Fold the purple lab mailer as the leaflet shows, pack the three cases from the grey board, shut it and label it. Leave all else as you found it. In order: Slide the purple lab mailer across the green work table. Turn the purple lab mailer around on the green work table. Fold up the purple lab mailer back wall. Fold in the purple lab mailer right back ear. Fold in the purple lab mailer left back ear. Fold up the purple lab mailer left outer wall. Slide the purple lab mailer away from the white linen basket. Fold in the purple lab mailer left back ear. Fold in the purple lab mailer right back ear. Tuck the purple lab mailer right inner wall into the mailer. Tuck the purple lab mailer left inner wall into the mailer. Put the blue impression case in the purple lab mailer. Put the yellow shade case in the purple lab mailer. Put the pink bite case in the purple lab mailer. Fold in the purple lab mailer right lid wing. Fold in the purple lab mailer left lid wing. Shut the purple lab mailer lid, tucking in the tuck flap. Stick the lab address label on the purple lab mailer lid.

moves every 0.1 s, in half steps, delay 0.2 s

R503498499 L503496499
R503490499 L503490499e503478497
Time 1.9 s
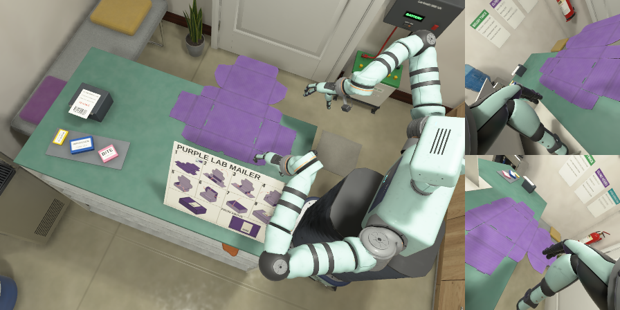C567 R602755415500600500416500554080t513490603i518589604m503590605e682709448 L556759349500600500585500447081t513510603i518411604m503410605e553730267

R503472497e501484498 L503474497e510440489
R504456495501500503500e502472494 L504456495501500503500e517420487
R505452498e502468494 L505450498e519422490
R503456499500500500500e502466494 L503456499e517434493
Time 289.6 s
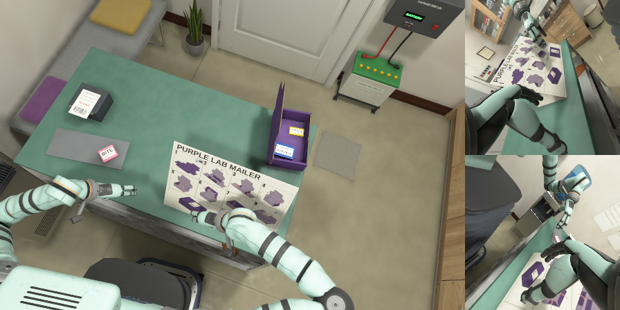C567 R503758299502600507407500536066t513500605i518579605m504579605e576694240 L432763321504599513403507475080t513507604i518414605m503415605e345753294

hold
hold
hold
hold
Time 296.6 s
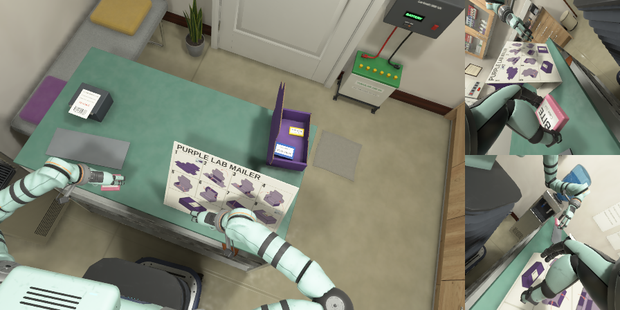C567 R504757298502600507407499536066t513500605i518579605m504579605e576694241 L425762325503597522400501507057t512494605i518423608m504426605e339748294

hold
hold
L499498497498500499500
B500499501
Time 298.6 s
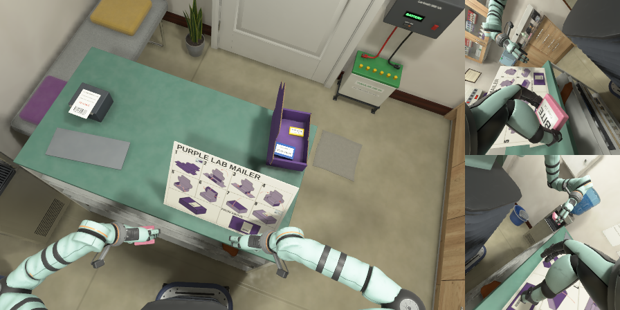C567 R542757280500600507401500512066t513500605i518579605m504579605e626694241 L462760283500598521401502489057t513493605i517422607m503426606e384746237

B476434538
B475434538
B475433538
B476433538
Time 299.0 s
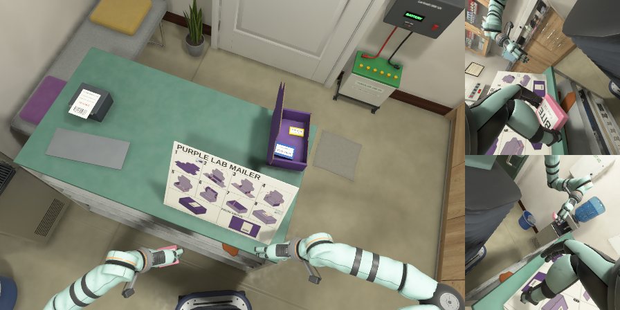C567 R560758275500600507400499502066t513500605i518579605m504579605e650694246 L480760270497598521402502478057t513493605i517422607m503426606e410746214

B477434537
B477436536
Lt498486499i501501500 B477439535
B478441534
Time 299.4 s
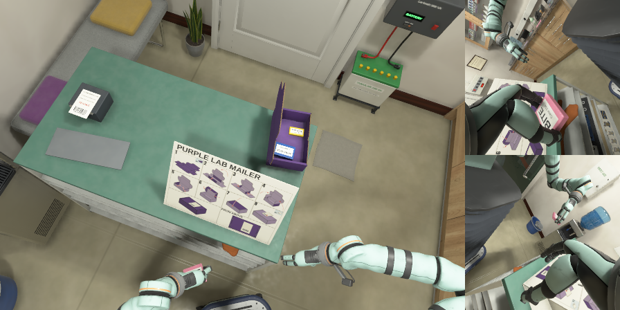C567 R583758271499600507401499489066t513500605i518579605m504579605e673694254 L504760256494598520406502466057t513493605i517422607m503426606e438746193

B480443532
B480446531
B481450529
B483454526
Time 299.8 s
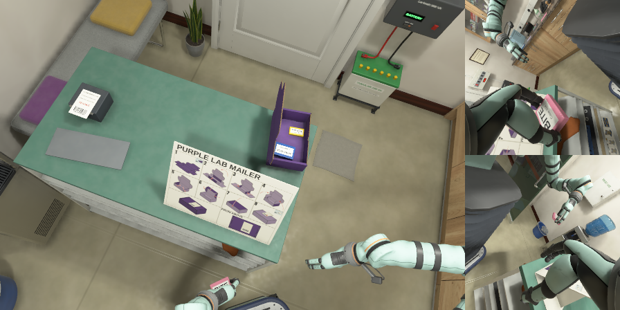C567 R599757271498600507402499480066t513500605i518579605m504579605e692694262 L522760248493598520410502457057t512493605i517423607m503426606e465746178

B485459523
B486463521
B488468519
B490474516
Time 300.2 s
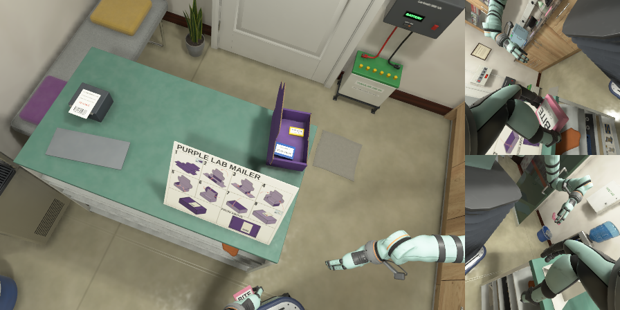C567 R614758272497600506404499471066t513500605i518579605m504579605e706694270 L540760243491598519414502450057t512493605i518423607m503426606e486746169

B491479512
B493484509
Lt501486499 B496489506
hold
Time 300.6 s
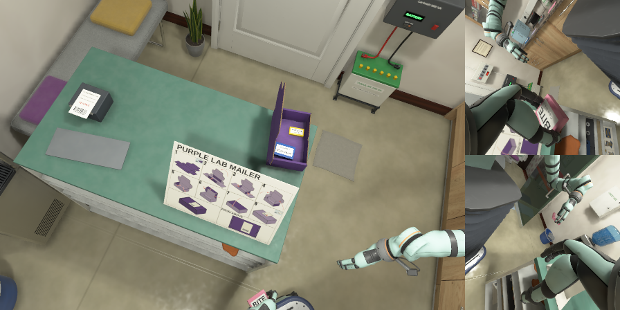C567 R620758272497600506405499468066t513500605i518579605m504579605e713694274 L547760241490598519416502446057t512493605i518423607m503426606e497746164

B500497502
B501494504
B503490507
B504485510
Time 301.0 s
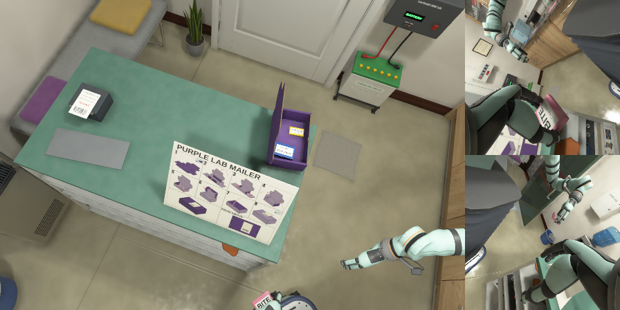C567 R621757273497600506406500467066t513500605i518579605m504579605e714694276 L548761240490598519416502445057t513494605i518423607m503426606e499746164

B505479513
B506473516
B508469519
B509465522
